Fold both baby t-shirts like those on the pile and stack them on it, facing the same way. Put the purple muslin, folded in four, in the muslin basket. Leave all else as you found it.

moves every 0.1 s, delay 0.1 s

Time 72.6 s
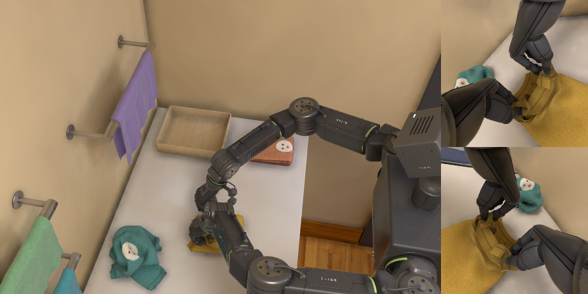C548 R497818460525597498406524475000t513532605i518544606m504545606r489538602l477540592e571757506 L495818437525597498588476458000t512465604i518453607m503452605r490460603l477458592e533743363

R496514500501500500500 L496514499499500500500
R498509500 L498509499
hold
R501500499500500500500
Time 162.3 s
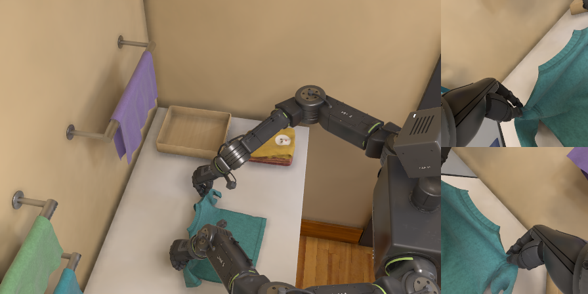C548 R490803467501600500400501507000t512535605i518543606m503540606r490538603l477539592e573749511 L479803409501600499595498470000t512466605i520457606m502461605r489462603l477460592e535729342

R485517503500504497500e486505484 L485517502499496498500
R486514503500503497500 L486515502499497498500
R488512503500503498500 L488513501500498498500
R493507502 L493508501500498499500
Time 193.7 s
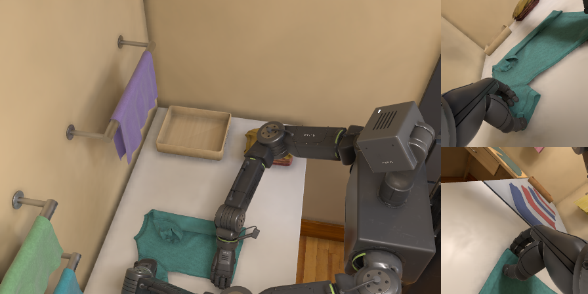C548 R511828408499600499482498402030t513518604i518561605m503561605r489561602l477563591e548771495 L454828406495600501495500400031t513483605i518439605m504439605r490438602l477437591e518763355

Lm500499500
Li500498500
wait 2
Rl500499500 Lt500499499r500501500l500502500
Rt500504500i500496500m500495500r500495500l500494500 Lt500494499i500504500m500504500r500505500l500506500
R501502500 L501501500t500495500
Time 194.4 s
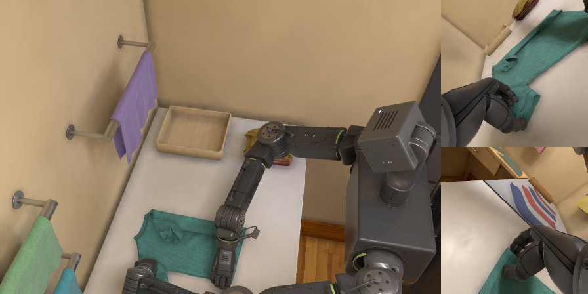C548 R511828408499600499482499402029t513518604i518560605m503560605r489560602l476561591e548771495 L454828407495600501495500400029t513481604i518440605m504439605r490439602l476439591e518763355

Ri500496500m500495500r500495500l500494500 Lm500504500r500506500l500506500
Rt500504500i500496500m500495500r500495500l500495500 Lt500497500i500504500m500504500r500506500l500505500
Ri500496500m500495500r500495500l501495500 Lt500496500i500504500m500504500r500506500l500505500
Rt500504500i500496500m500495500r500495500l501495500 Lt500496500i500504500m500504500r500506500l501505500
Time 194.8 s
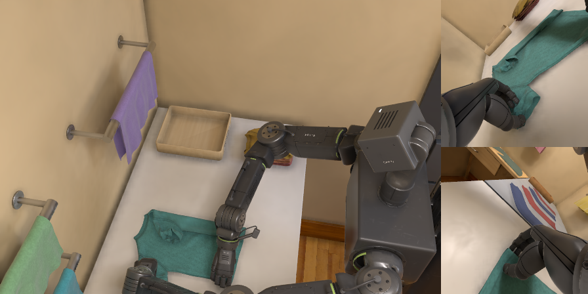C548 R511828408499600499482499402021t512520604i518555605m503553605r489553602l477553592e548771495 L454828407495600501495501400020t513477604i518444605m504445605r490447602l476446591e518763355

Rt500505500i500496500m500495500r500495500l500495500 Lt500496500i500504500m500505500r500506500l501505500
Ri500496500m500495500r500495500l500496500 Lt500496500i500504500r500506500l500504500
Rt500506500i500496500m500495500r500495500l500496500 Lt500496500i500504500m500505500r500506500l500504500
Rt501506500i500496500m500495500r500495500l500495500 Lt500495500i500505500m500505500r500506500l500504500
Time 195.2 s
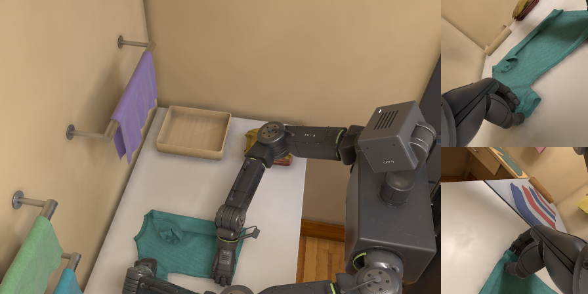C548 R511828408499600499482499402013t512523605i518550605m503547605r489547602l477548592e548771495 L454828407495600501495501400011t513472605i517448605m504450605r490454603l477452591e518763355

Rt501506500i500496500m500495500r501495500l500495500 Lt500495500i500505500m500505500r500506499l500504500
Rt501507500i500496500m500495500r501495500l500495500 Lt500495500i500505500m500505500r500506499l500504500
Rt501507500i500495500m500494500r500495500l500495500 Lt500494500i500506500m500505500l500504500
Rt501503500i500495500 Lt500493500i500506500m500505500l500505500
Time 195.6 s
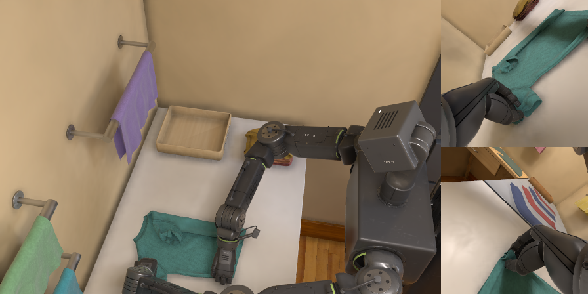C548 R511828408499600499482499402003t512527605i518545605m503541606r490540602l476542592e548771495 L454828407495600501495501400003t513469605i518452606m503455606r489461602l477457592e518763355

Ri500495499 Lt500492499i500506499m500506499
Ri500494498 Lt500494499i500503499
Rt501514496i499496498m501496498 Lt501481493i499511496m500506497
Rt503526490i498491496m501493496 Lt503469485i498518493m501509495
Rt505537482i498485493m501490494 Lt505461478i498522489m501511493
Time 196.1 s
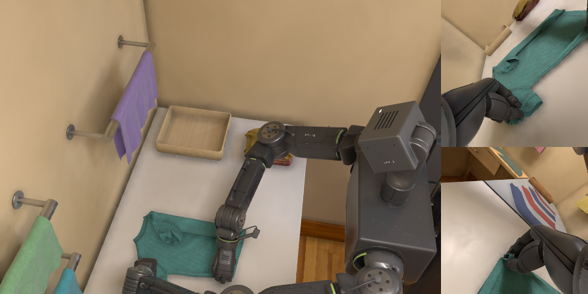C548 R511828408499600499482499402000t512528605i518541605m504540606r489539602l476540592e548771495 L454828407495600501495501400000t513467606i518454606m503457606r490462602l476460591e518763355

Rt506536481i499483492m501489493
Rt506536481i499483491 Lt504464479i496520490
Ri499483491 Li496521490
hold
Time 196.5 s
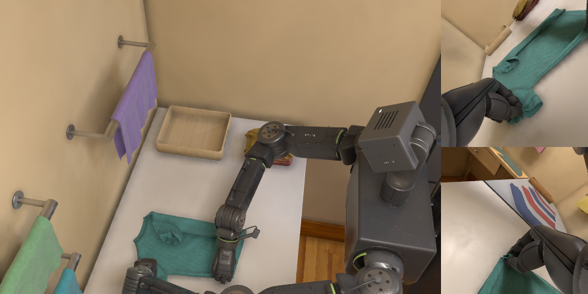C548 R511828408499600499482499402000t512530605i518541605m503540606r489539602l476540592e548771495 L454828407494600501495501400000t514465605i519454606m506456606r490462602l476460591e518763355

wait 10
R501500501 L502497501
R501498502499501500500 L503492503499500501500
R501495502 L503487505e497488495
R502493503498501500500 L504483507498500502500
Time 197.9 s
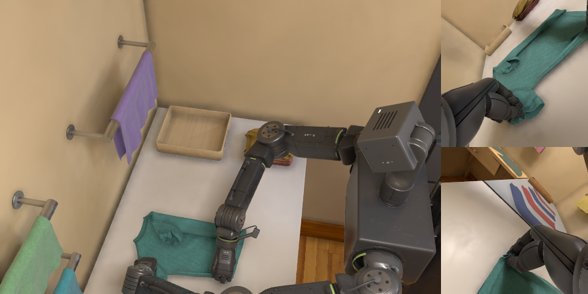C548 R511828408499600498481498402000t512531605i518542605m503540606r489539602l476540592e548771496 L454826408494600500495500400000t514465605i519454606m507457606r490462602l476460591e517761353

R502491504498500500500 L504481509
R502491506498500500500 L505480511498501502500
R502490506497500500500 L505479514498501502500
R503490508496500500500 L505479517497501503500
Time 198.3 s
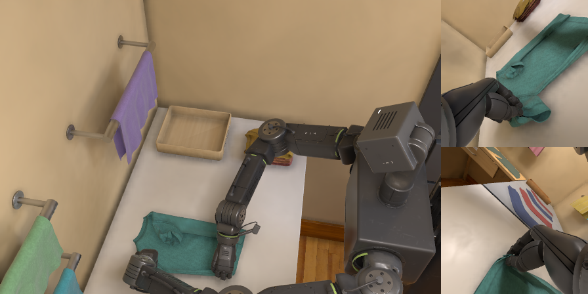C548 R511825410499600495481495402000t512531605i518542605m503540606r489539602l476540592e549770499 L455819411492600498495497400000t514465605i519454606m507457606r490462602l476460591e516755352

R503491509496500500500 L506480520497501504500
R503492510495500501500 L507480523496502505500
R503492511495500501500 L508482526496502505500
R504492512494500501500e510498514 L509484528496502505500
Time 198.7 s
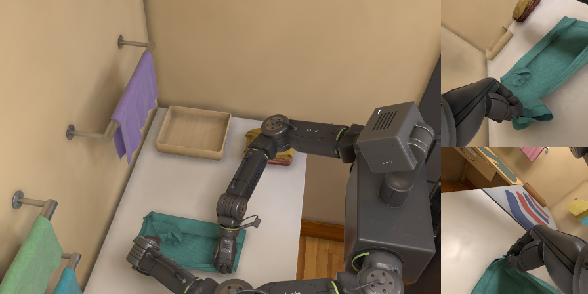C548 R512822413498599490481490402000t512531605i518542605m503540606r489539602l476540592e552770503 L457813419486599493493492401000t514465605i519455606m507457606r490462602l476460591e515750354

R504494513494500501500 L509487529496501506500
R504496514494500501500 L509490531495502506500
R503498514494500502500 L509494531495502507500
R503499514493500502500 L509498532495502507500e502493528
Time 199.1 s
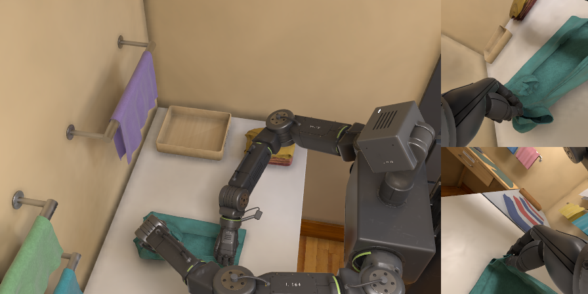C548 R513820417497598482482482403000t512531605i518542605m503540606r489539602l476540592e557770509 L459809429479597488492486401000t514465605i519455606m507457606r490462602l476460591e515746361

R504500513493500501500 L509501531495502506500e504495529
R504500512494500501500 L509502529496502506500e503496530
R504502511494500501500 L508505527496502506500
R503503511495500501500 L507508525496501505500
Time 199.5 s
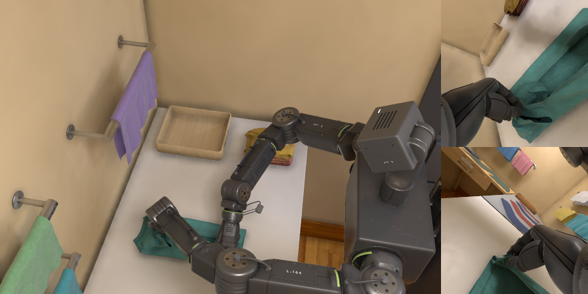C548 R514820422495597475482474405000t512531605i518542605m503540606r489539602l476540592e562772513 L461810440472594483491479403000t514465605i519455606m507457606r490462602l476460591e516744371

R503505509495500501500 L507511522497501505500
R502506508496500501500 L507513519497501504500
R502507506497500501500 L506515516498501504500
R502506505497500500500 L505515513498501503500
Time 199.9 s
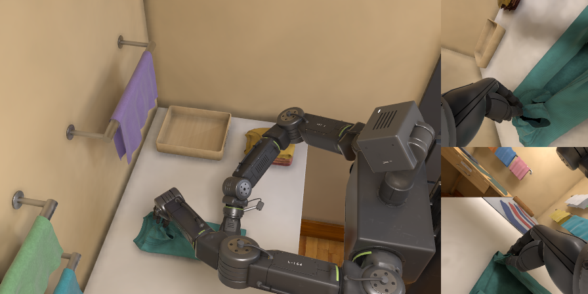C548 R514822425494595469482469407000t512531605i518542605m503540606r489539602l476540592e566775515 L463815447467592479491475404000t514465605i519455606m507457606r490462602l476460591e518747379

R502506504 L504514510498501503500
R502506503498500500500t505534481 L503514508
R502506502 L503514506499501502500e506518512
R501505501499500501500 L503513504e505518509
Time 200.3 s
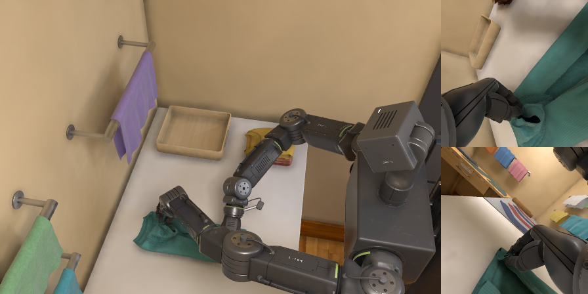C548 R514824426494594467482466407000t513532605i518542605m503540606r489539602l476540592e568777516 L464820451465591478490473404000t514465605i519455606m507457606r490462602l476460591e520751384

R501504500 L502509501
L502504500500500501500
hold
L502499499
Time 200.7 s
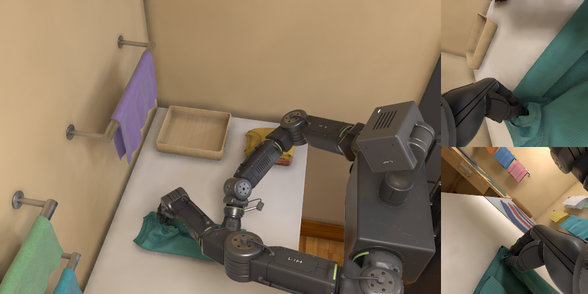C548 R514825427494594466483466408000t513532605i518542605m503540606r489539602l476540592e569778516 L464823452464591478490472404000t514465605i519455606m507457606r490462602l476460591e521754385

hold
hold
hold
L501499498
R501499498 L501499497
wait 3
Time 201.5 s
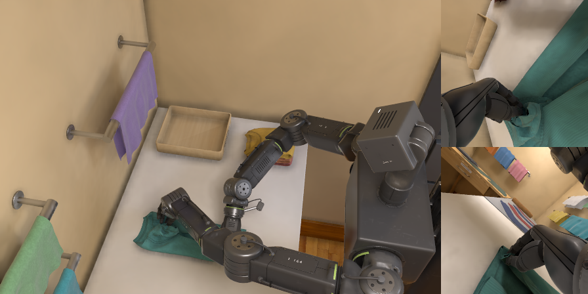C548 R514825426494594466483466408000t513532605i518542606m503540606r489539602l476540592e569778516 L464823452464590478490473404000t514465605i519455606m507457606r490462602l476460591e520754385

hold
R501499499502500500500t504530484i498484492m501492494r500502500l500502501 L501498498t503469483i497518492m497510495r500497501l500498501
R500499499503500499500t502513494i500498498m500505499r500507500l498510501 L501498499502499500500t501487494i498504497m497499498r500493501l498490502
R500499499505500499500t500491499i500513500m500519501r499519501l498519501 L501498499503499499500t500511499i499489500m499489499r499481501l499482501e500506498
R501499499505500499500t500483500i499517500m500517500r500519500l501522499 Lt500520500i499485500m501484500r499482500l500476500e501508497
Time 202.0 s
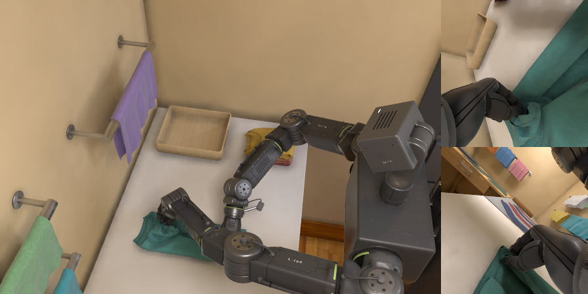C548 R514825427495595469482468407000t513533604i519545606m503543605r489543602l475545593e567777516 L464822452464591478491474404000t513464604i518453606m503455605r489457603l475454593e520754384

R501499500506500499500t500480501i499517499m500518499r501513500l502515499 L502499499503500499500t500524500i500484499m501486500r501487500l502484499
R501499501506500499500t500489501i499510500m500509499r501508499 L502499501503500499500t500514500i500491499m500490500r501492499l502493499
R501499502508500499500t500497500i500504500m500504500r500505500l501503500 L502499502505500498500t500504500i500497499r500494499l501499499
R502499503509500499500l500501500 L502500503507499496500e502512499
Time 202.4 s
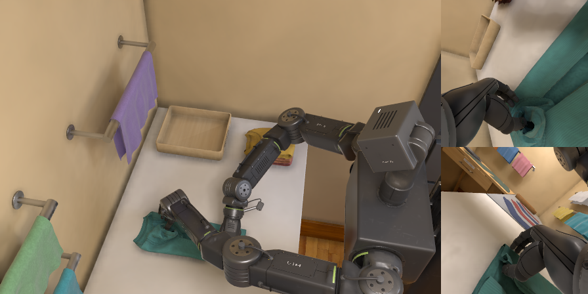C548 R514825427496597475482475405035t513515604i517562605m503563605r490561602l477564592e565774515 L464822452465592482491477403035t513485604i518437605m504439605r490440602l477436592e520756383

R503499505511500498500e489486498 L503501505509499495500r500498500
R503499506511500498500e490485499 L503501507509499495500
R502499508512500498500 L503500509509500496500
R503500509511500498500 L503500510509500496500
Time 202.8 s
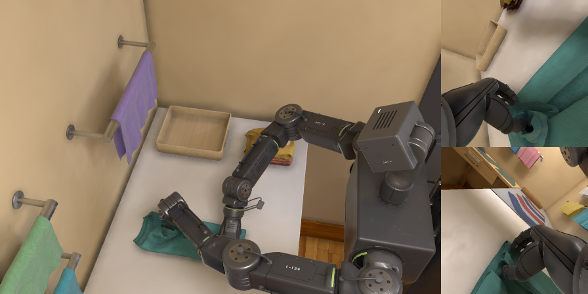C548 R515825430498599488482487402034t513516604i518563605m503563606r489563602l477565592e562769515 L464823455471595491491487401034t513484605i518437605m504437605r490437602l477436592e521760383

R503499510508500498500 L504500510508499497500
R503498511505500499500 L504499511506498497500
R503497512503500499500 L504497511505498498500
R503496512 L504497511505498498500
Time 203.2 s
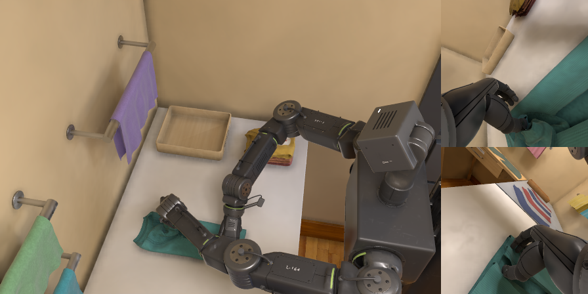C548 R516825434499600497481497402034t513516604i518563605m503563606r489563602l477565592e562767516 L465823459475597499492496400034t513484605i518437605m504437605r490437602l477436592e523762386

R503495512502500500500 L504496509505498498500
R503495512502501500500 L503496506505498498500
R503494512502504500500 L503494502503495497500
R504494511501508499500 L503493498502492496500
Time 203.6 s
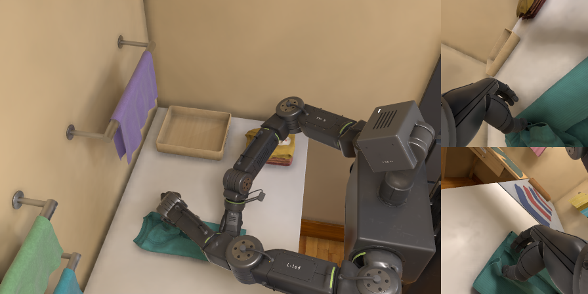C548 R517824439500600499481499402034t513516604i518563605m503563606r489563602l477565592e565765519 L466822463477597504494502400034t513484605i518437605m504437605r490437602l477436592e523762387

R504492511500512500500 L504490493501490495500
R503491512500513500500 L506488489500489495500
R503490512500513500500 L508486485500489495500
R503488512500513500500 L510484481500489495500
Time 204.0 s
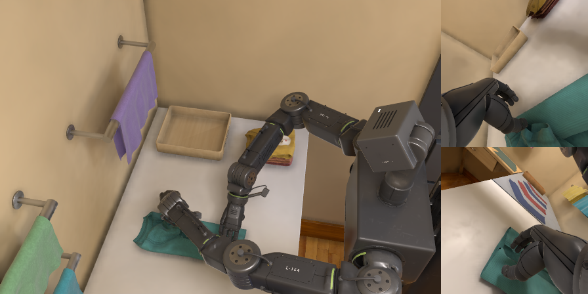C548 R517821443500600499467499405034t513516604i518563605m503563606r489563602l477565592e569763523 L467819461483598502507503400034t513484605i518437605m504437605r490437602l477436592e520759380

R503487511500513500500 L512483477501489494500
R503486511500513500500 L513481473501488494500e489478462
R502485511500513500500 L514479470500488494500e491475463
R502483511500513500500 L515477466500489494500e493473462
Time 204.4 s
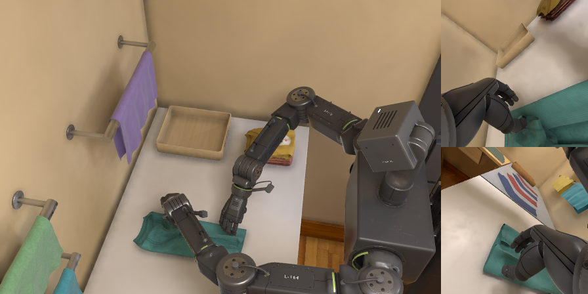C548 R518817448500600499453499412034t513516604i518563605m503563606r489563602l477565592e574761527 L471813453489599501521503402034t513484605i518437605m504437605r490437602l477436592e516751366

R503482512501513500500 L516474462500489494500
R503481512501512499500 L517473458500489494500
R503480512500512499500 L517472454500489494500
R502480510500512500500 L517473455500490494500
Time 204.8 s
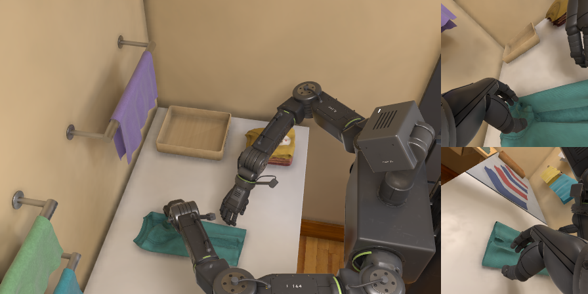C548 R519810452500600500440500420034t513516604i518563605m503563606r489563602l477565592e578757530 L477804440495600500534502406034t513484605i518437605m504437605r490437602l477436592e515742349

R502486507500509500500 L512480467500493495500
R501493503
hold
hold
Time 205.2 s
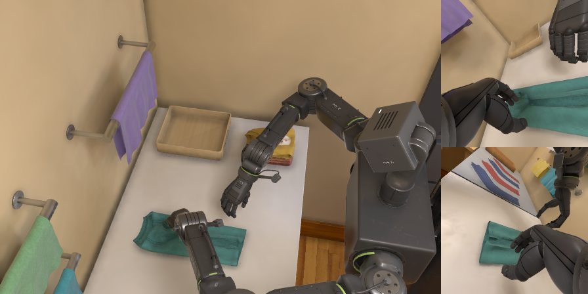C548 R519806454500600499432500427034t513516604i518563605m503563606r489563602l477565592e580756531 L480798430500600500542500409034t513484605i518437605m504437605r490437602l477436592e517738341

hold
hold
hold
R501502499500503500500 L506500497500497500500
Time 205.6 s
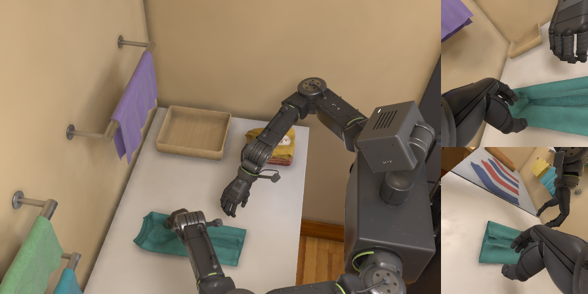C548 R519806455500600499432500427034t513516604i518563605m503563606r489563602l477565592e580756531 L480798430500600500542500409034t513484605i518437605m504437605r490437602l477436592e517738341

R501504498500506500500 L511501495500495500500e502493494
R502506497499508500500 L516503494501493500500e502492494
R502507497499510499500e498502499 L519505493501491499500
R501508497499511499500 L522507492501490499500
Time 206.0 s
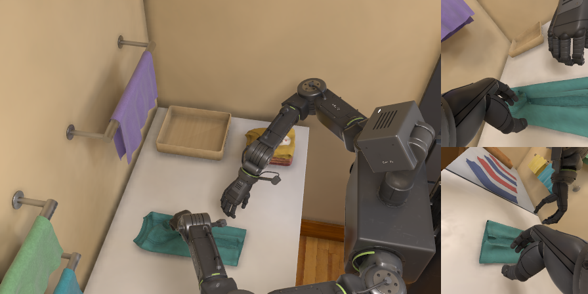C548 R519808454500600499427499432034t513516604i518563605m503563606r489563602l477565592e580757531 L484799429500600500547500412034t513484605i518437605m504437605r490437602l477436592e518736339

R500509496499512499500 L523509491501489498500
R501510495499513499500 L524511491501489498500
R501510495499514500500 L525512491501488498500
R501510495499515500500 L526514491501488498500
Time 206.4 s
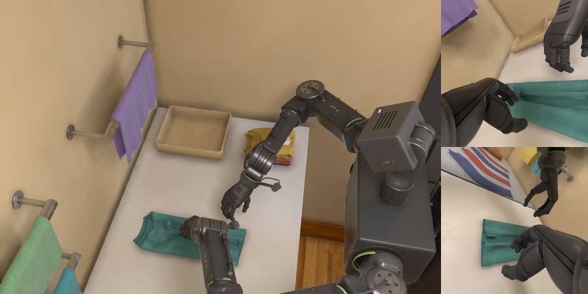C548 R519811453502600497418500443034t513516604i518563605m503563606r489563602l477565592e579760530 L492803426502600502559500419034t513484605i518437605m504437605r490437602l477436592e519737335

R500511494499515499500 L526515492501487499500
R500512493498516500500 L528518494502487499500
R499512492498516501500 L531521496502486500500
R499512491498516502500 L533524499503486500500
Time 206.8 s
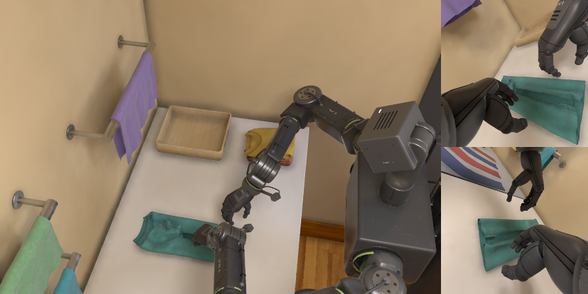C548 R519816451502600495408499460034t513516604i518563605m503563606r489563602l477565592e577765527 L501809424503600504571501429034t513484605i518437605m504437605r490437602l477436592e519744333

R499511492498516502500 L532525502503486500500
R500511493498516501500 L527524503503487500500e499526510
R500510495498515501500 L520521503503488500500
R500509496498511501500 L512517501502492500500
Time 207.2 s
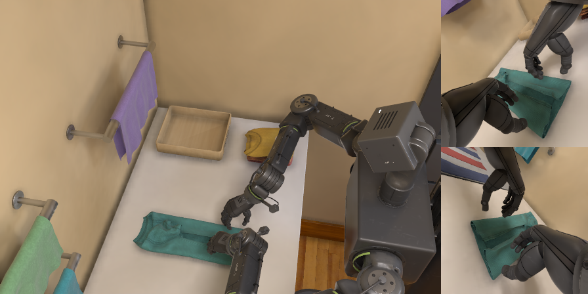C548 R518820448499600492402497479034t513516604i518563605m503563606r489563602l477565592e576771524 L511817425502600508582503442034t513484605i518437605m504437605r490437602l477436592e519754335

R500507498 L506514500
R501506499 L502511500
R501505499 L501508500
hold
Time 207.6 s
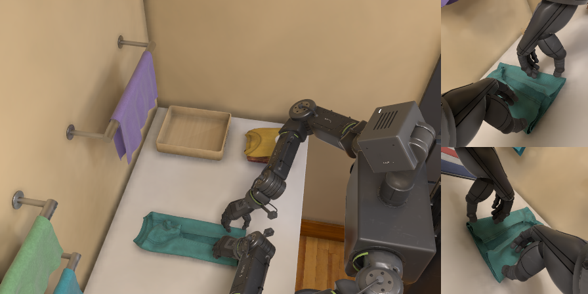C548 R518822448497600491401496486034t513516604i518563605m503563606r489563602l477565592e576773523 L513822425502600509585503447034t513484605i518437605m504437605r490437602l477436592e520757336

L501501499
L501500499
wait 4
R501499501 L501500500
hold
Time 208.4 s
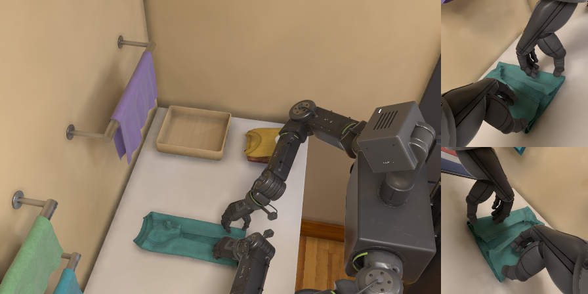C548 R518823448497600491401496486034t513516604i518563605m503563606r489563602l477565592e576773523 L513823425502600509584503447034t513484605i518437605m504437605r490437602l477436592e520758336

hold
hold
R501502499 L500502500
R501504499 L500504500
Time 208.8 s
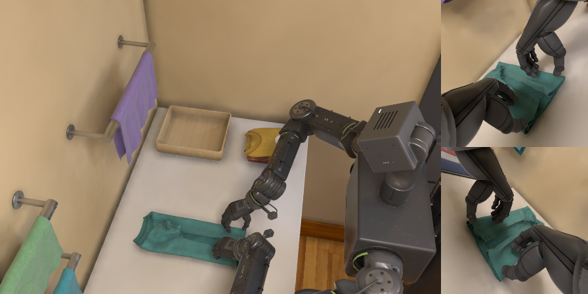C548 R518823448497600491401496486034t513516604i518563605m503563606r489563602l477565592e576773523 L513823425502600509584503447034t513484605i518437605m504437605r490437602l477436592e520758337

R501506499 L499506500
R500507499 L499507500500499500500
R500508499 L499508500
R501508499 L499508500
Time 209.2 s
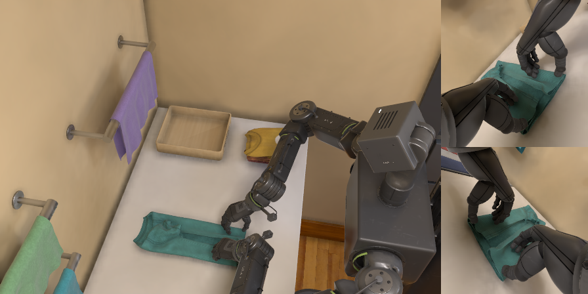C548 R518826448498600491401496486034t513516604i518563605m503563606r489563602l477565592e576775523 L513826425502600509585503447034t513484605i518437605m504437605r490437602l477436592e520760337

R501507499 L499507500
R501506500 L500506500
R500504500
hold
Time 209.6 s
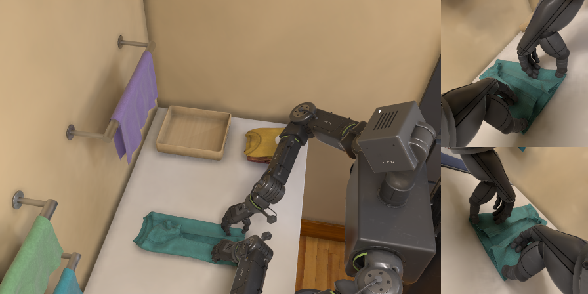C548 R518828448497600491401496486034t513516604i518563605m503563606r489563602l477565592e577776522 L512828425502600509585503447034t513484605i518437605m504437605r490437602l477436592e520761337

hold
hold
Rt499500501
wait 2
Rm500500499
Lt499499500
R501502500500501500500t499504500i500497500m500497500r500497500l500498500 Lt500497500i500502500m500503500r500502500l500502500
R501503500t500506500i500495500m500496501r500495500l500496500 L500503499t500495500i500504500m500505500r500505500l500505500
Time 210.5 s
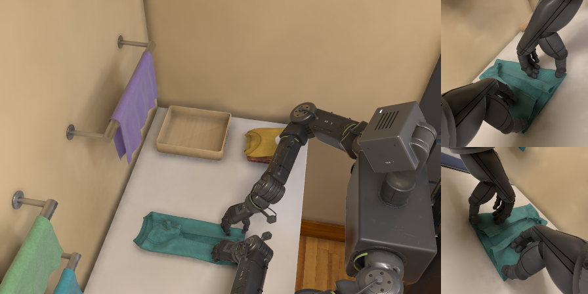C548 R518828448498600491401496486034t513516605i518563605m503563605r489563602l477564592e576776522 L512828425502600509585503447034t513484605i518437605m504437605r490437602l477436592e520761338

Rt500506500i500495500r500494500l500496500 Li500504500
Rt500507499i500495500m500495500r500494500l500495500 Lt500495500i500504500m500505500r500505500l500505500
Rt500507499i500495500m500494500r500494500l500495500 Lt500495500i500504500m500505500r500505500l500505500
Ri500495500m500494500r500494500l500495500 Lt500495500i500504500m500505500r500505500l500505500
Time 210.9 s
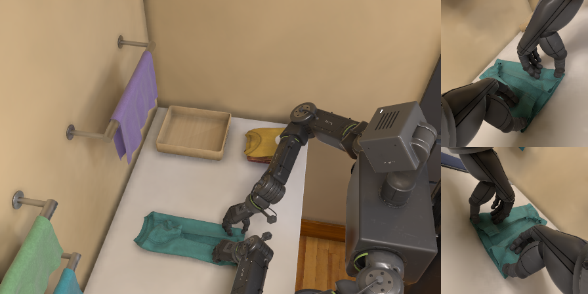C548 R518828448498600491401497487024t513520605i518556605m503558605r489556602l476559592e577776522 L512828425502600509585503447026t513482605i518442605m504443605r490443602l477442592e520761337

Rt500505500i500494500m500494500r500494500l500494500 L500503500t500494500i500505500m500505500r500505500l500506500
Ri500494500m500494500r500494500l501494500 Lt499494500i500505500m500505500r500505500l500506500
Rt499504500i500494500m500494500r500494500l501494500 Lt499494500i500505500m500505500r500505500l500506500
Rt499505500i500494500m500494500r500494500l500494500 Lt500493499i500505500m500505500r500505500l501506500
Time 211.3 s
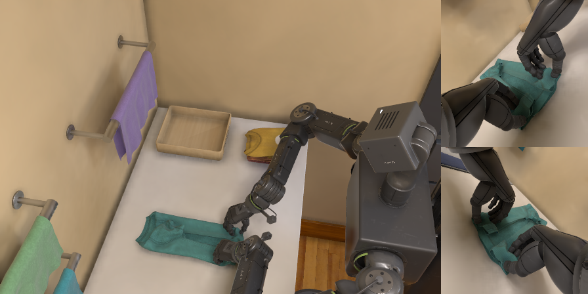C548 R518828448498600491401496487014t513524605i518550606m503551606r489548603l477552592e577776522 L512828425502600509585503447017t513478605i518448605m504449605r490449602l476449592e520761338

Rt500506500i500493500m500494500r500494500l500494500 Lt500492499i500505500m500505500r500505500l501506500
Rt500506500i500493499m500494500r500494499l500494500 Li500505500m500505500r500505500l500506500
Rt500507499i500492498m500494499r500494499l500494500 Lt500494500i500506500m500505500r500505500l500506500
Rt500503499m500493499l500495499 Lt499499500i500506500m500506500r500505500
